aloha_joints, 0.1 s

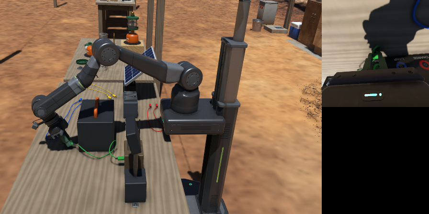R joints -18 76 45 8 85 -165, 627 149 32, -46 0 -89, 1 -100 0, 17. Torso joints 540. Base. Camera 378 1415 864, -12 -88 -45, -99 11 6
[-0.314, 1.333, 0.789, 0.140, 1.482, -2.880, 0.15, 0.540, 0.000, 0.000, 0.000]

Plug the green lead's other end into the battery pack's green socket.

[-0.308, 1.310, 0.809, 0.137, 1.487, -2.884, 0.08, 0.540, 0.000, 0.000, 0.000]
